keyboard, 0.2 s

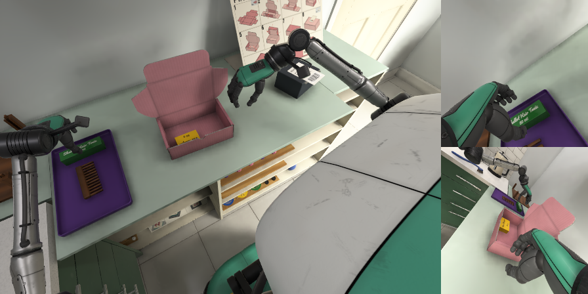R 60 461 474, -17 98 -4, -97 -17 -19, 26, tips 15 26 124, 21 68 125, 4 68 126, -12 68 122, -27 70 110. L -449 486 357, -10 98 18, 51 20 -84, 60, tips 15 -9 124, 21 -84 126, 4 -84 125, -13 -85 121, -27 -87 109. Base. Camera 1464, -2 83 56, 100 3 0

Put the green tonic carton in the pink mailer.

L> a2 f26 w3 k1 l1
